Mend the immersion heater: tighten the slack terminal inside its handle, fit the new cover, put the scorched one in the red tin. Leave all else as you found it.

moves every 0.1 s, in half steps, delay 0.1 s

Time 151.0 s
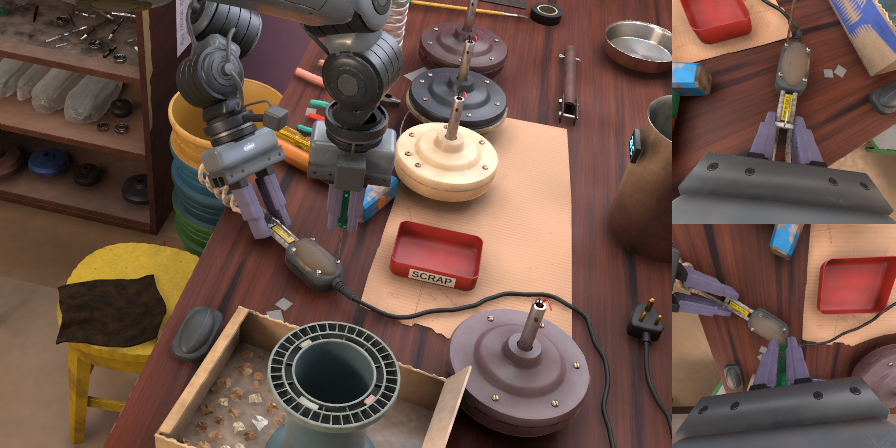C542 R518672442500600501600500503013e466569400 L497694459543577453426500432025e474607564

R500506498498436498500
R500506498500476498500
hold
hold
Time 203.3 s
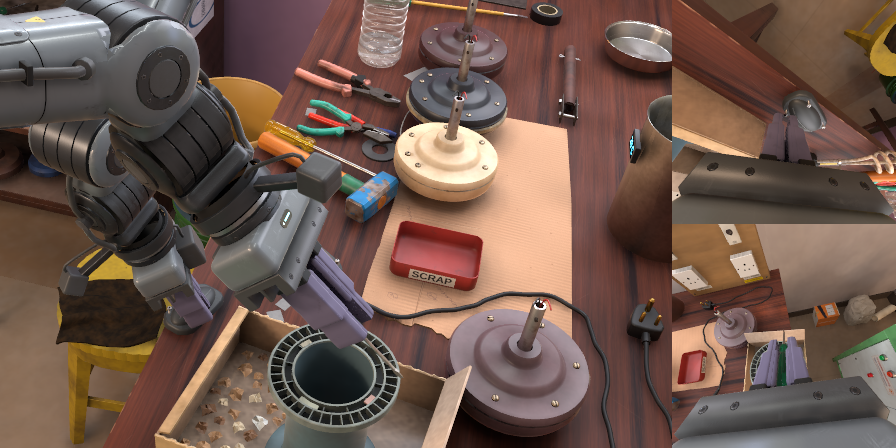C542 R517632364569571482475500403013e419561324 L478691417538592510474500597014e474584464

hold
hold
L500496500
L500478500
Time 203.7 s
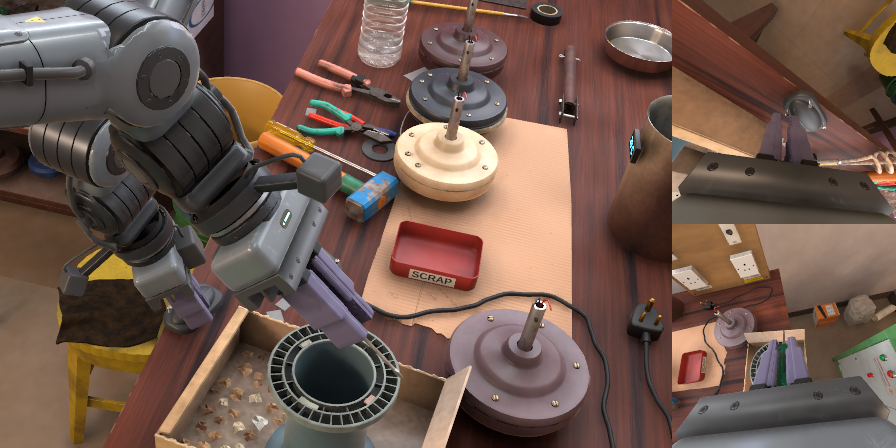C542 R517632364569571483475500403013e419561324 L478690417538592510474500597012e474583464

L502460502500500500504
L511450505500500502500
L520446512499502506500
L542448525499502510500
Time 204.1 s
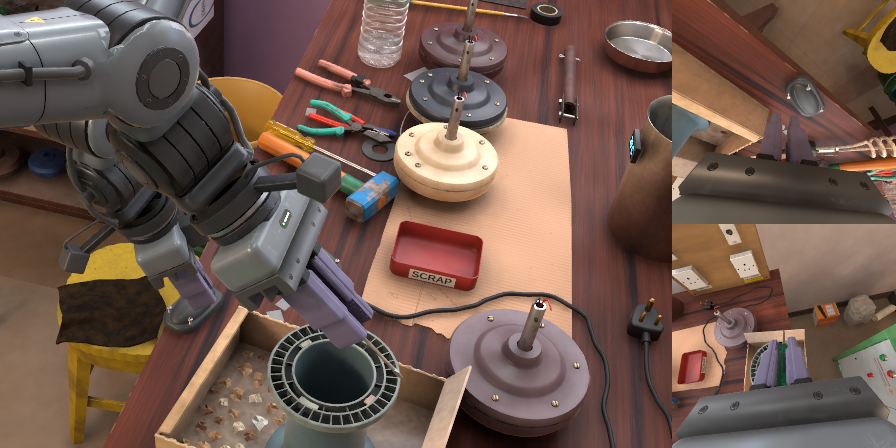C542 R517632364569571482475500403013e419561324 L480680418536593509474500597012e478576469

L563456536498504516500
L574476543497506521500
L581496548497506521500
L581508548495506521500
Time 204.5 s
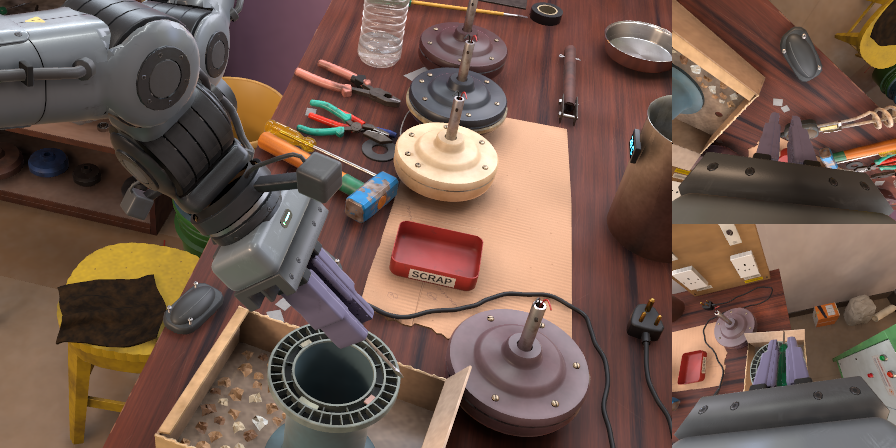C542 R517632364569571483475500403013e419561324 L496674427523597506478499598016e487570486

L581514548495506523500
L583516550495506523500
L579518546495506521500e511502541
L566524540494504517500e501484510
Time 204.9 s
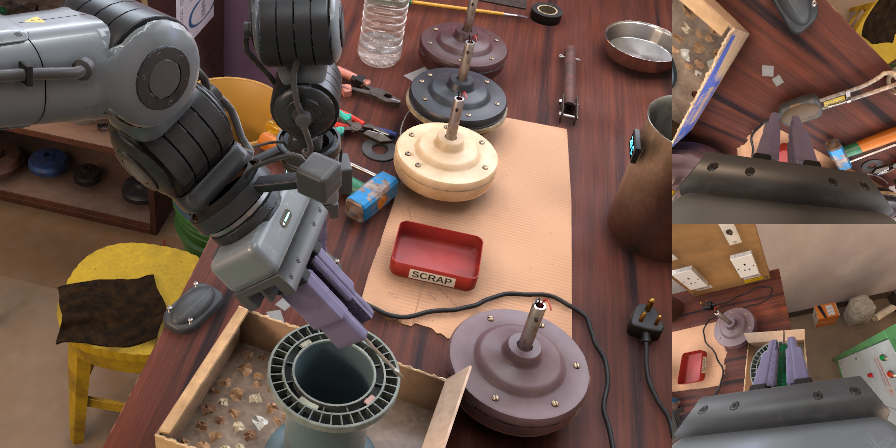C542 R517632364569571483475500403013e419561324 L512677437508600502482499598016e491572497

L550526528496504513500e494476483
L528528514e496494482
L509530505e499510490
L498522500
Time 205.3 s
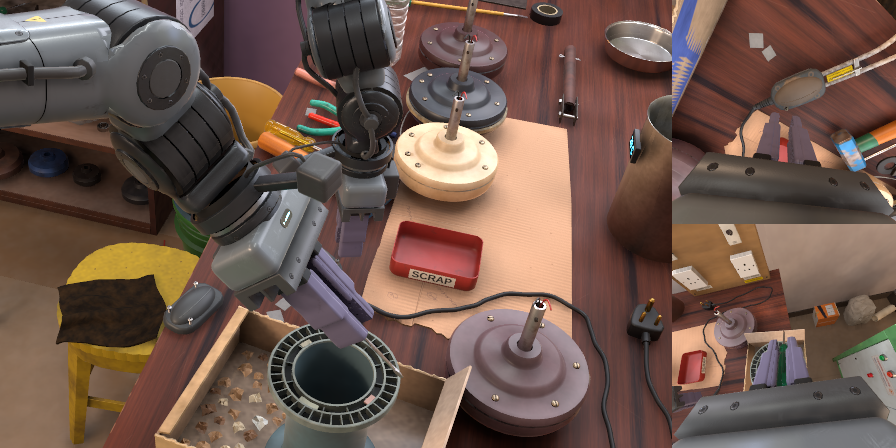C542 R517632364569571482475500403013e419561324 L521684442500600500485500599016e490570495

hold
hold
hold
hold
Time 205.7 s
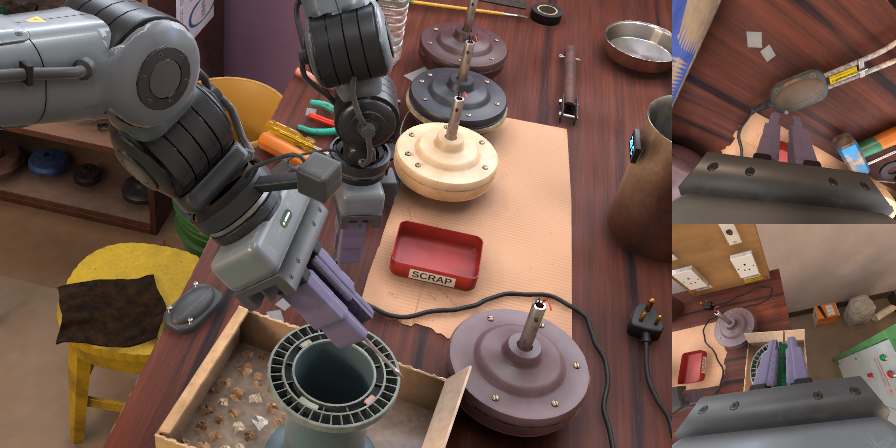C542 R517632364569571483475500403013e419561324 L521685442500600500485500599016e490571495

L500508502
L500516502
L500518500
L502514500
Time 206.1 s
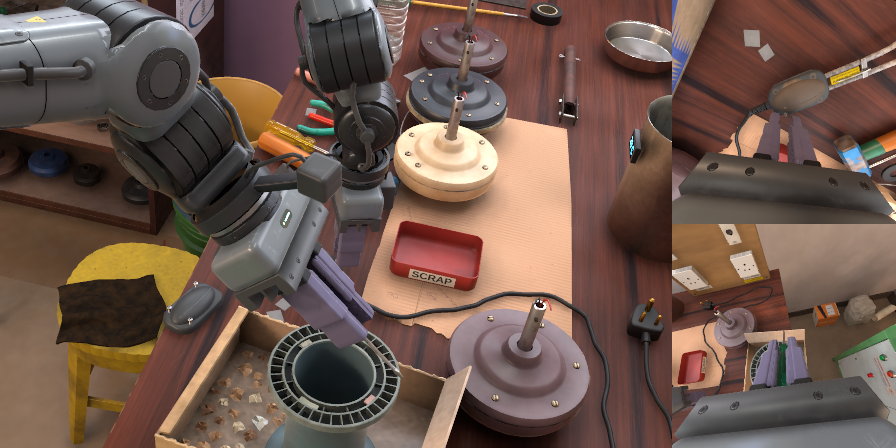C542 R517632364569571482475500403013e419561324 L521688442500600500485500599016e490573495

L502508500
hold
hold
L498500500500500500484
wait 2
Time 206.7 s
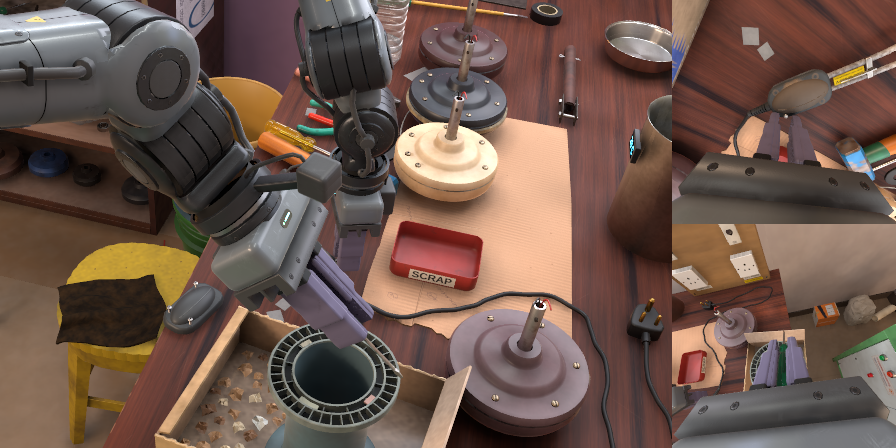C542 R517632364569571483475500403013e419561324 L521689442501600500485500599016e490573495

L500500500
hold
hold
hold
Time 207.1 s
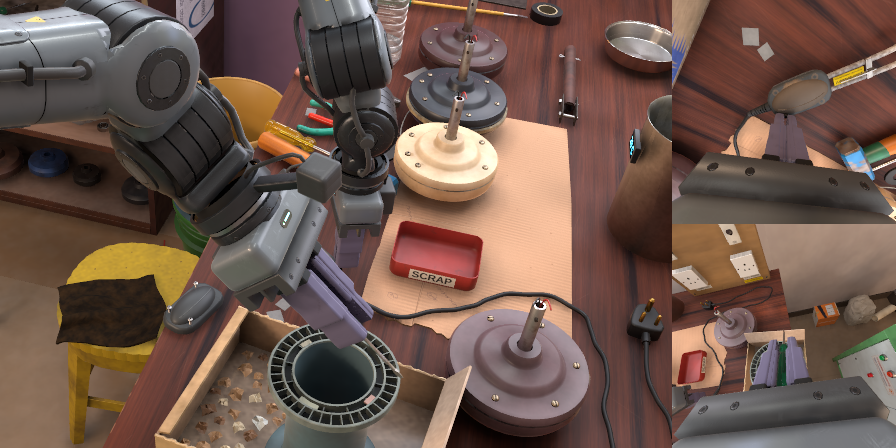C542 R517632364569571483475500403013e419561324 L521689442500600500485500599004e490573495

hold
L500500502500474500500
L499500504500448500500
L499500506500440500500
L499498504500442500500
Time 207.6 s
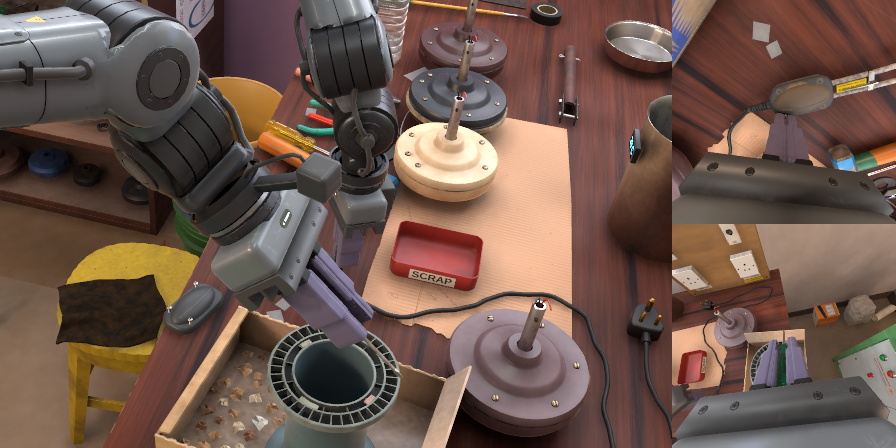C542 R517632364569571483475500403013e419561324 L521689443500600500460500592004e491576497

L497498504500444500500
L497498504500450500500
L498490502500470500500
L500484500
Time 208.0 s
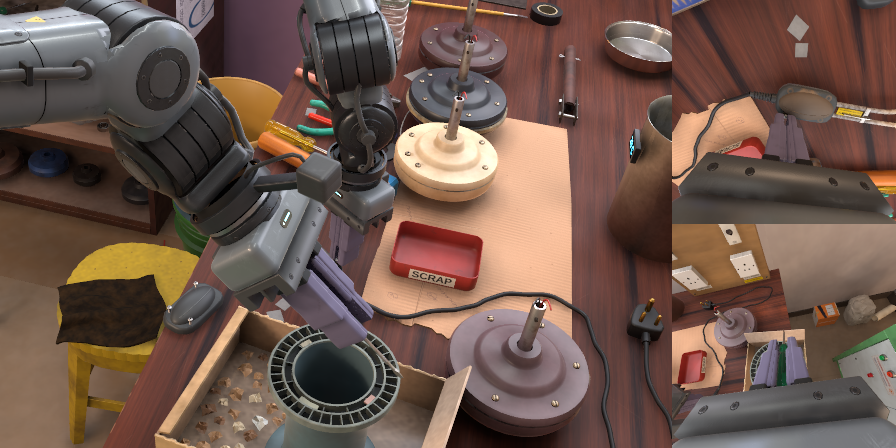C542 R517632364569571483475500403013e419561324 L520688444500600500430500571004e492578499

L500482500
L500484500
hold
hold
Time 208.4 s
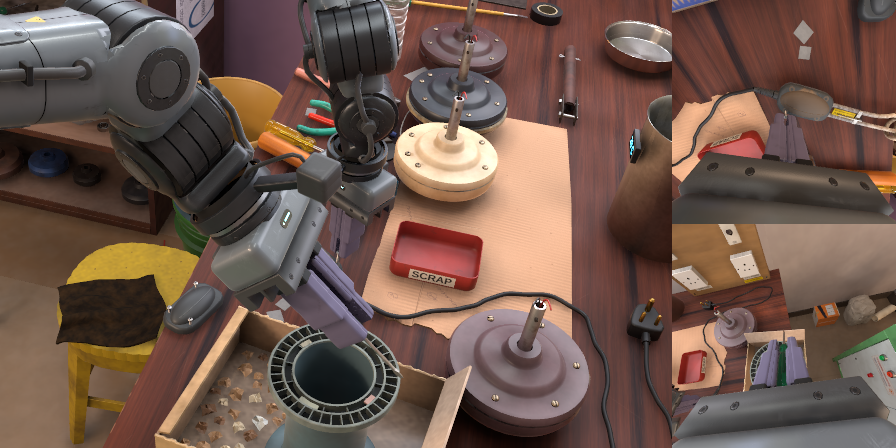C542 R517632364569571483475500403013e419561324 L520684444500600500427500568004e492575501

hold
L498480498
L489462495497504504500
L459472481490514517500
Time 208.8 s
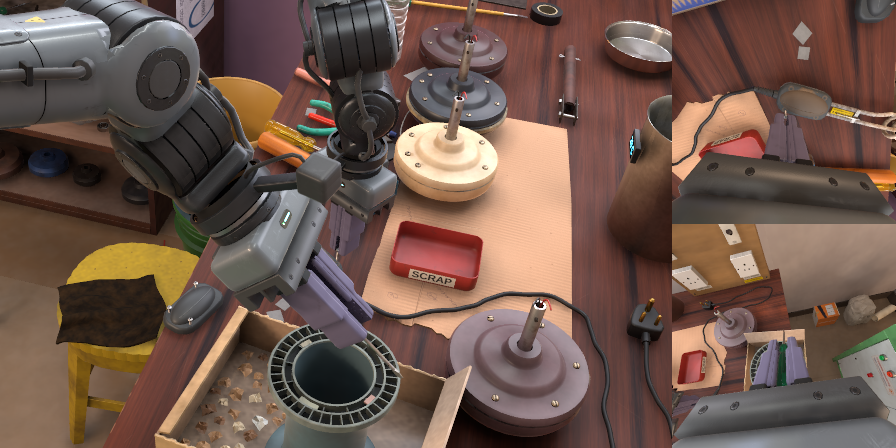C542 R517632364569571483475500403013e419561324 L519681443500600500427500569004e492572502

L425492467484522530500
L406504460478526535500
L402508456475530538500
L406510458472528536500
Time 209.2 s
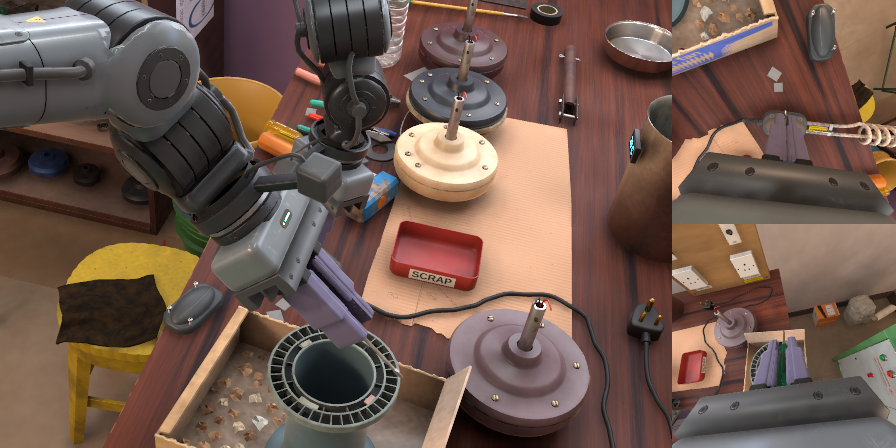C542 R517632364569571483475500403013e419561324 L503680436477597489441495581004e493576505

L414512463472524532500
L438524474479516523500
L466538484487510512500
L485540494495504505500
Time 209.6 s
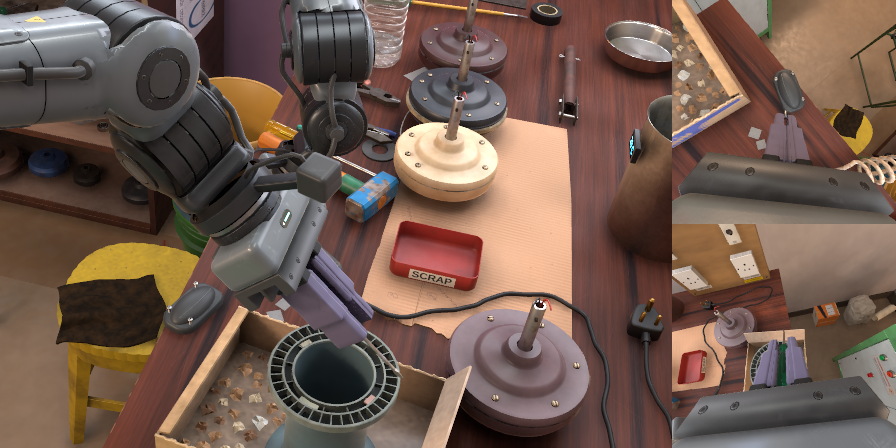C542 R517632364569571483475500403013e419561324 L486684430455587478455499589004e492584505

L496534499
L502520500
hold
hold
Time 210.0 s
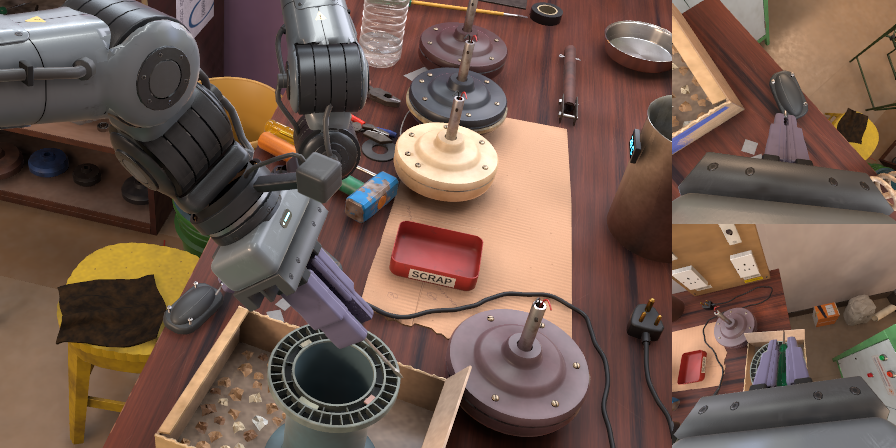C542 R517632364569571482475500403013e419561324 L485690429454586477456500590004e492587504

hold
hold
L498506502
L496512503
L498512502
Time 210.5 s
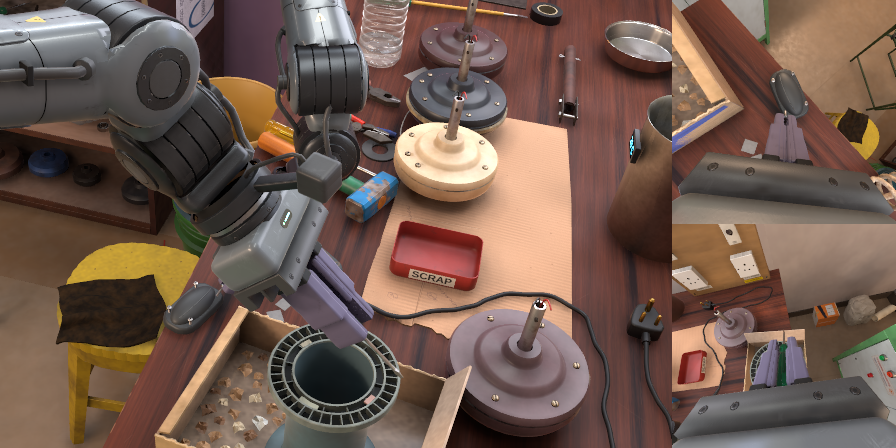C542 R517632364569571483475500403013e419561324 L485691429454586477456500590004e492588504

L500508500
hold
L500500500500500498500
L500500500505500491500
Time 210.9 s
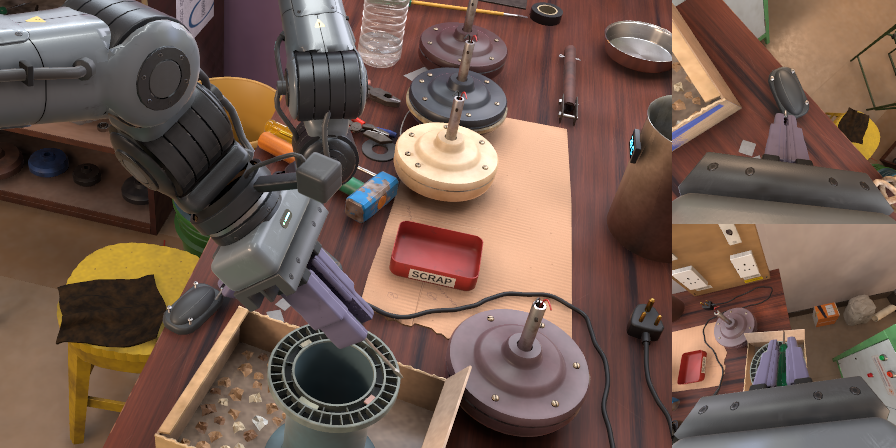C542 R517632364569571482475500403013e419561324 L485692429454586477456500590004e491589504

L500498500508500483500
L500496500511500478500
L500496500513500476500
L500496500513500474500
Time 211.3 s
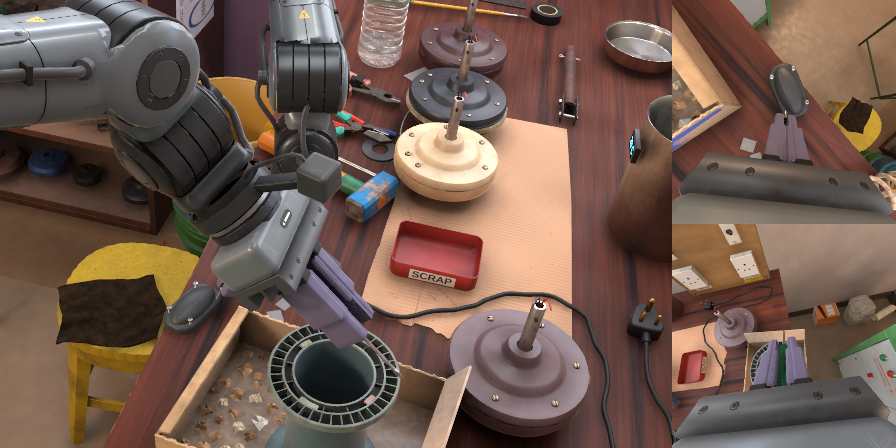C542 R517632364569571483475500403013e419561324 L485692429468594485456500590004e492584501

L498496500513500474500
L498496498511500476500
L498498498510500481500
L498498498508500485500
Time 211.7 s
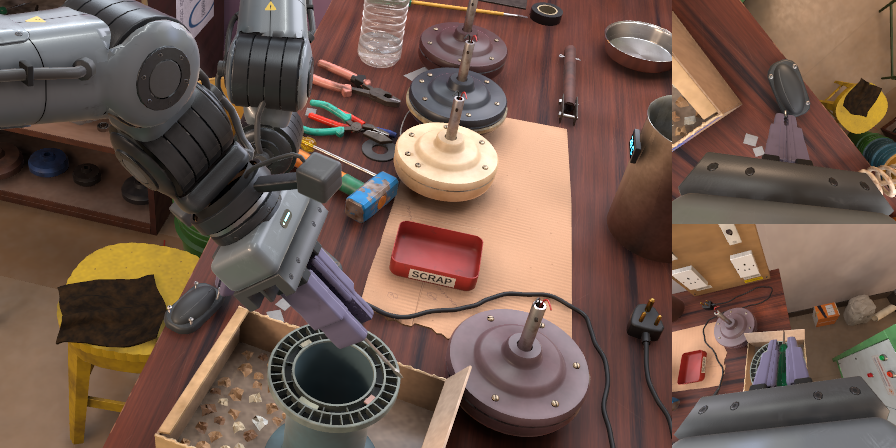C542 R517632364569571482475500403013e419561324 L485691429485599493456500590004e491580496

L500500500507500489500
hold
L500500500
hold
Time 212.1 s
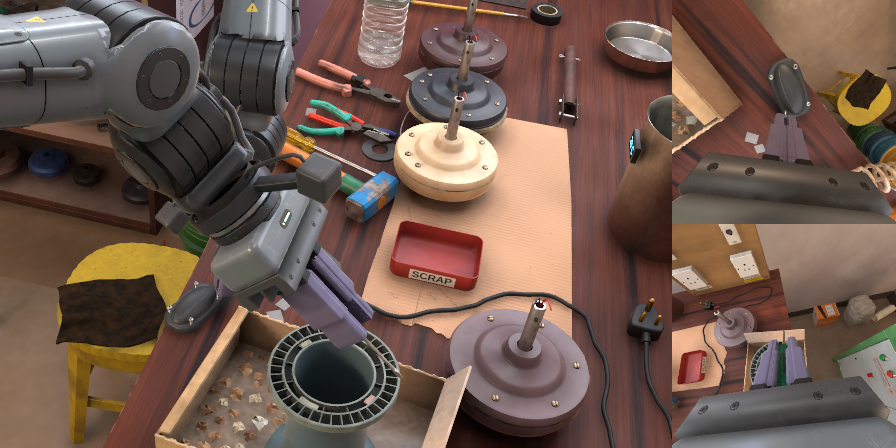C542 R517632364569571483475500403013e419561324 L485691429490599495456500590004e490579494

hold
L498502498503500492500
L498502498506500485500
L496502499506500487500
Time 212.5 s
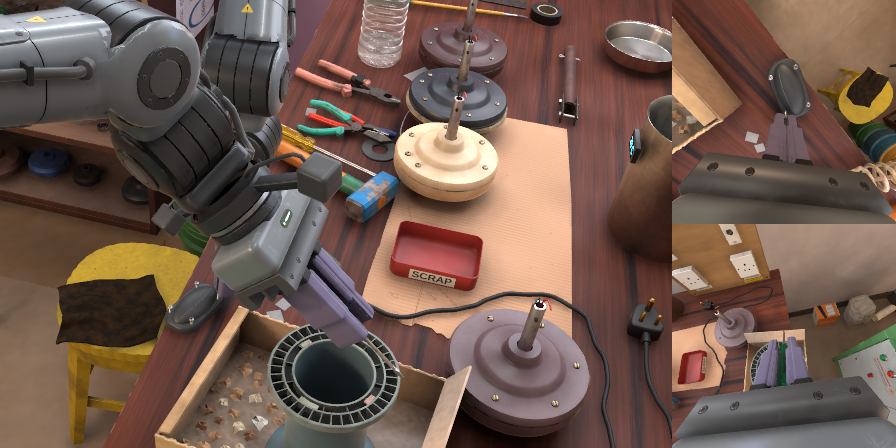C542 R517632364569571482475500403013e419561324 L484691429496600498456500590004e489579491

L500502500505500491500
L500502500503500496500
L500502500
L500502500
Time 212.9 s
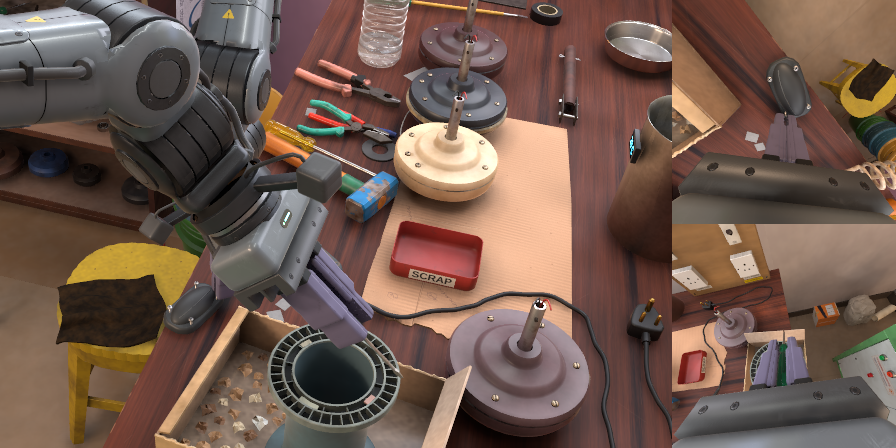C542 R517632364569571482475500403013e419561324 L484692429500600500456500590004e488579489

L500500500500500500510
L500500500500500500508
hold
hold
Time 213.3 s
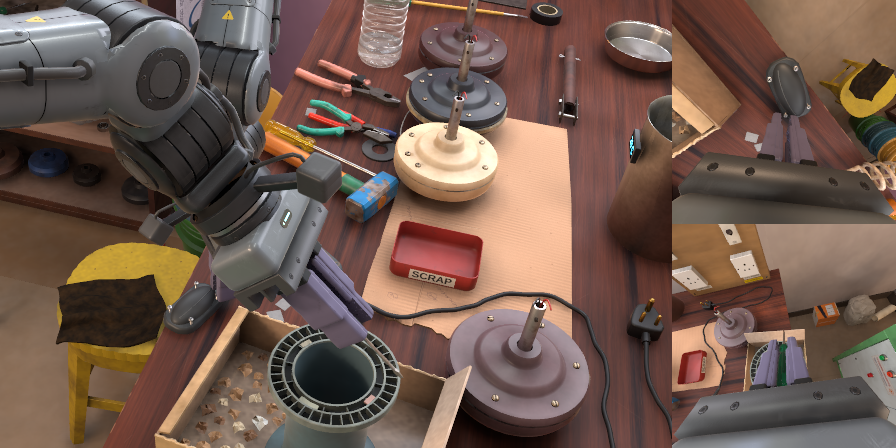C542 R517632364569571483475500403013e419561324 L484692429500600500456500590014e488579489

hold
hold
L500496500
L500476500
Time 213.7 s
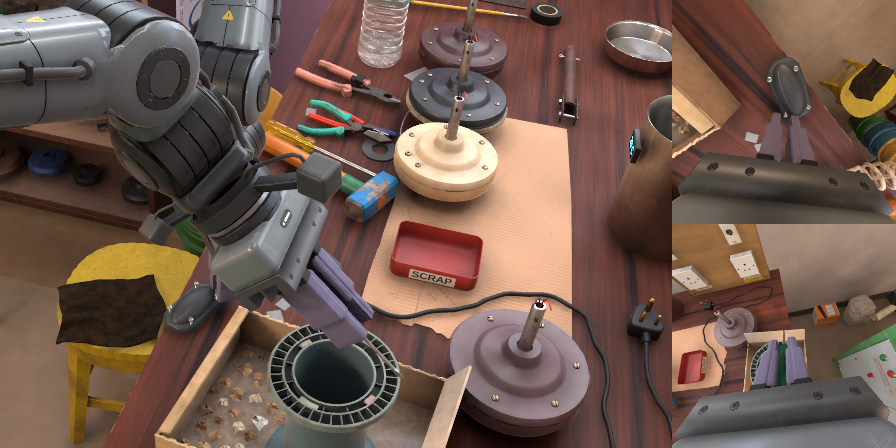C542 R517632364569571483475500403013e419561324 L484692429500600500456500590012e488579489

L502456500500498500540
L509452505500484500540
L517460510500466500540
L526478517500444500540
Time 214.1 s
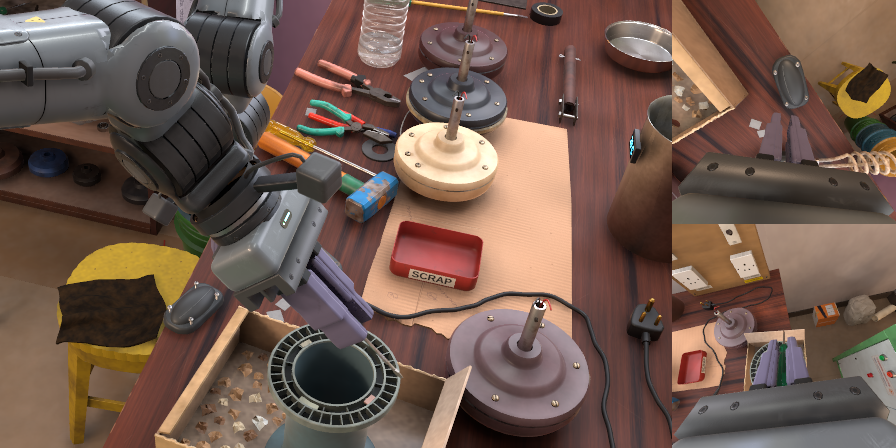C542 R517632364569571483475500403013e419561324 L486682430500600500445500583012e490573492

R499500504 L537494521500426500540
R487506522500494498500 L542502525500418500535
R474512546501486496500 L544502525500414500500
R461520570503480494500 L544500527500410500500
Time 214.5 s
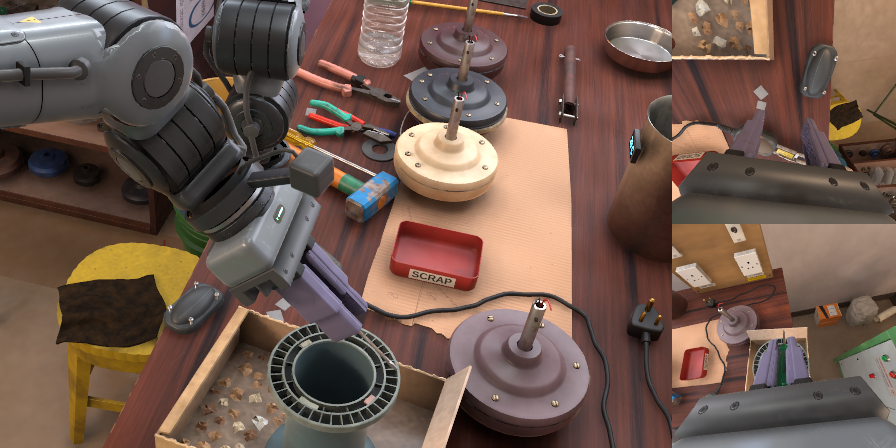C542 R514633369570570486480501402013e418562323 L495681435500600500407500536060e492577500

R451524589503476492500 L544500527500410500500
R446526596503474490500e495522495 L546500524500412500500
R446526596502474488500e497526496 L544500525500414500500
R446530596504474487500e499534496 L539500521500420500500
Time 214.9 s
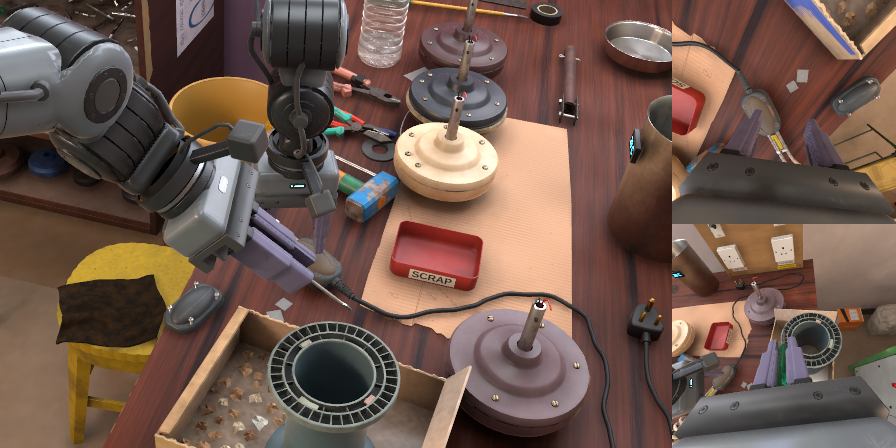C542 R504638387576565499497503400013e418566323 L504681440500600500403500477060e492581505

R446534596504474487500 L533500520500432500500
R449536591502474488500 L524500513500454500500
R451538587502476488500e496580499 L515500508500472500500
R454540581502478488500e488606502 L506500503500484498500
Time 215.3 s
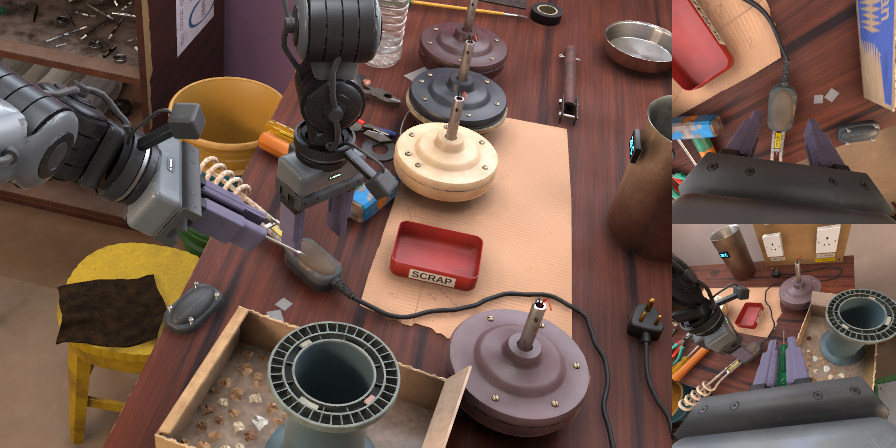C542 R491647410580557518518504402013e419580322 L511681444499600500424500435060e493585509

R457540574502480488500e489616511
R457542572502480486500e500620528
R457548574502480486500e512614545
R460550578500480484500
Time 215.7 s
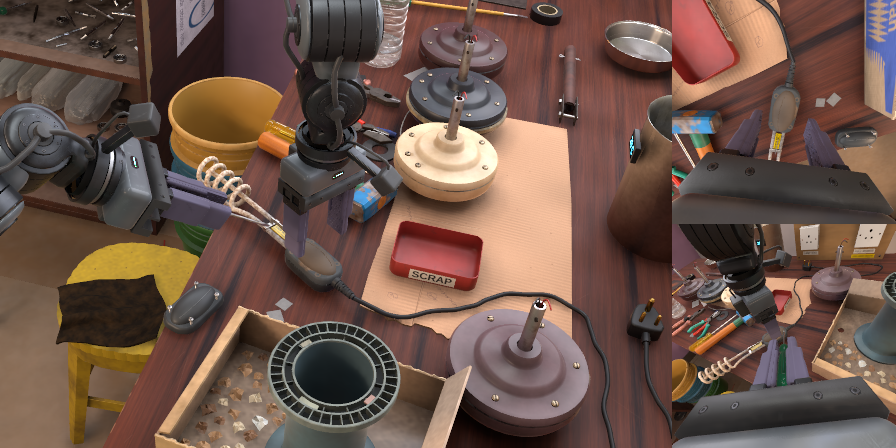C542 R481657427581549531534504406013e419605328 L511681444500600500426500433060e493585509

R466552579500482484500
R481550573502486488500
R507544558501490492500
R532536544499494496500
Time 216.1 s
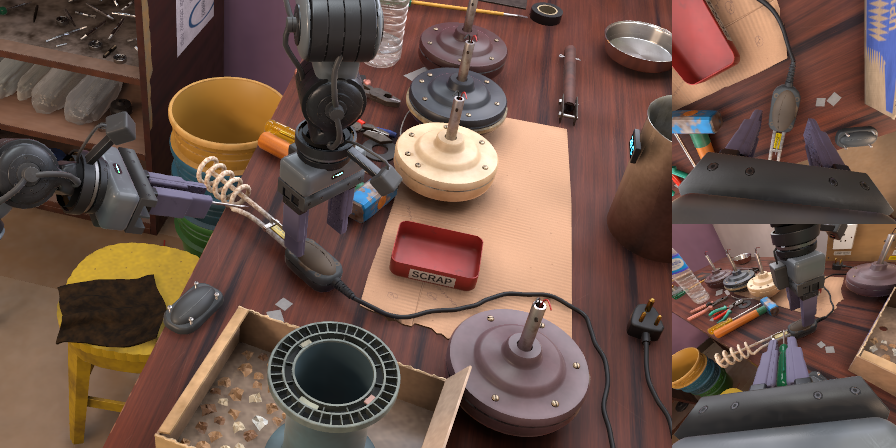C542 R478668443582541540544500410013e424622340 L510681444500600500426500433060e493585509

R547532534e537504534
R552530529e536498530
R552528526500500500500e530500528
R552528526
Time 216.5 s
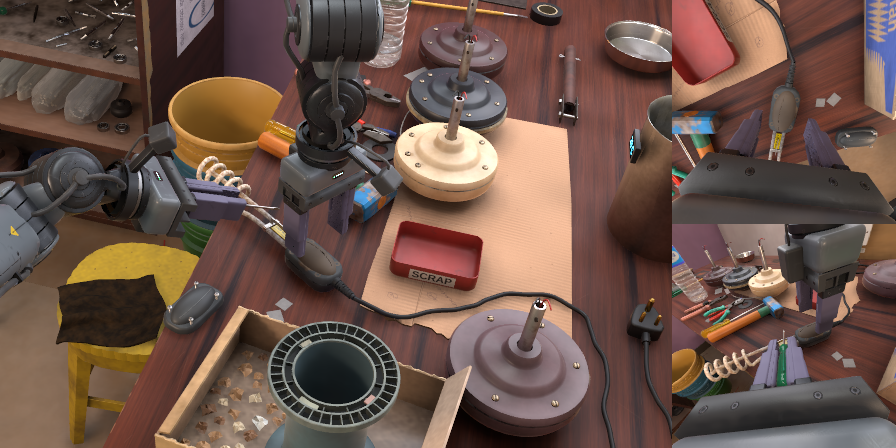C542 R487674449582541541545500411013e430622346 L511681444500600500426500433060e493585509

R552528528
R550526526
R541522521
R528516514
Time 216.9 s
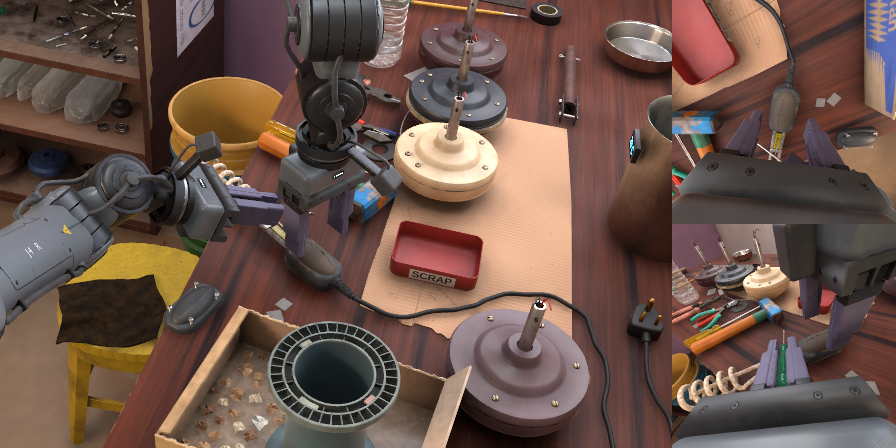C542 R500681455582541541545500411013e436624354 L511681444500600500426500433060e493585509

R513508506
hold
hold
hold
hold
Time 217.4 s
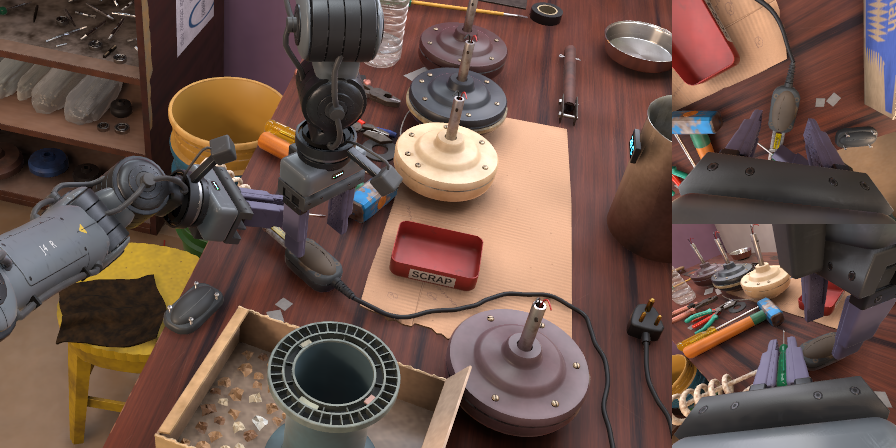C542 R501682456581541541545500411013e436625356 L511681444500600500426500433060e493585509

R500510500 L502522500
R502522500 L502544500
R500522500 L500546500
R500516500 L500536500
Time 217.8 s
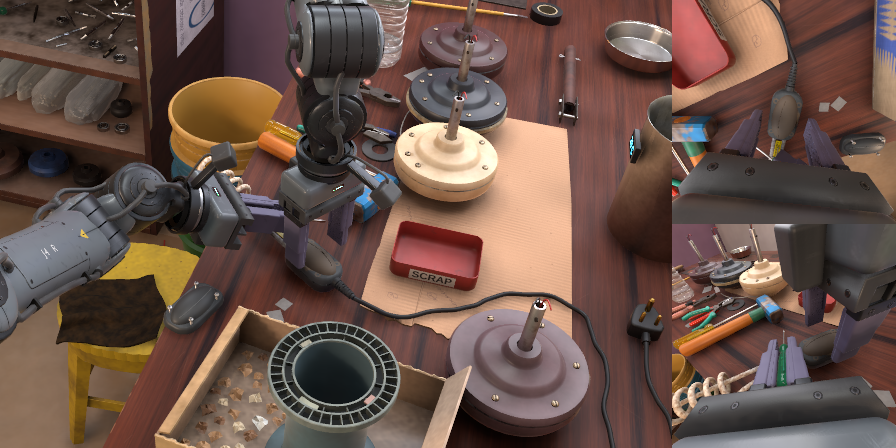C542 R502685456582541541545500411013e436626356 L511687444500600500426500433060e492587508

R500514500 L500520500
R498518498
L500500500
L500500500500500500460
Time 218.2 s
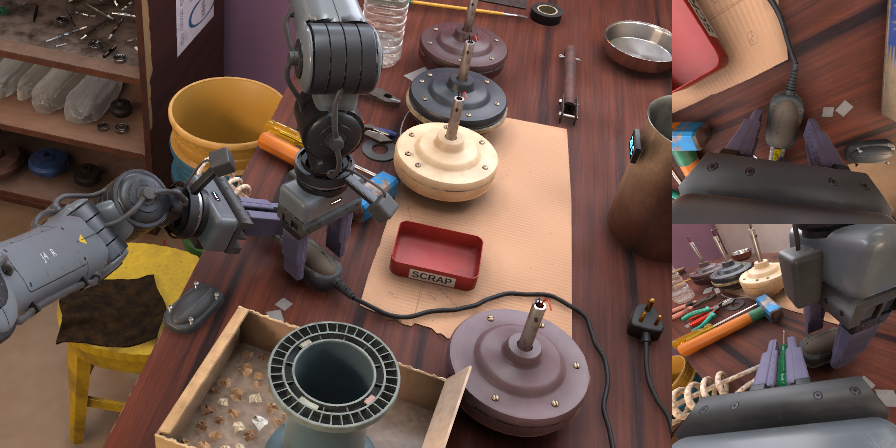C542 R502685456582539542545501411013e435627357 L511691444500600500426500433060e492590507

L500500500500500500460
L498500500500500500460
hold
L500500502500500500460
L498500500500500502460
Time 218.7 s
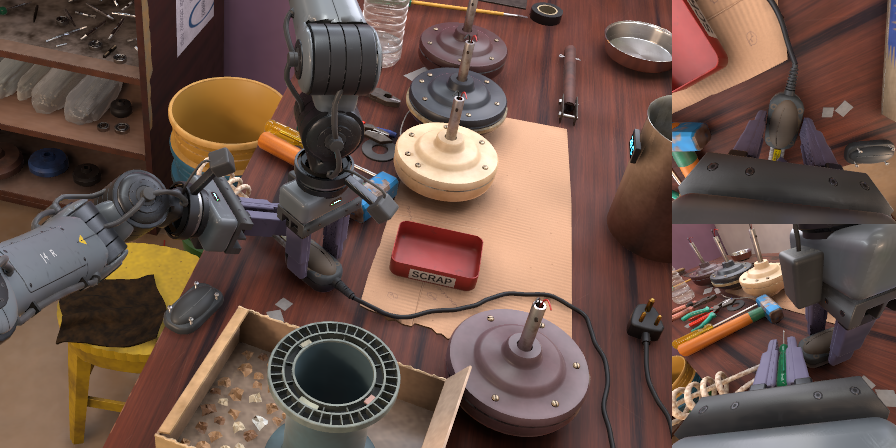C542 R502685456582539542545501411013e435627357 L511691444500600500426500433045e492590507

L498500500500500500490
L498500500500500500490
L498500500500500502490
hold
hold
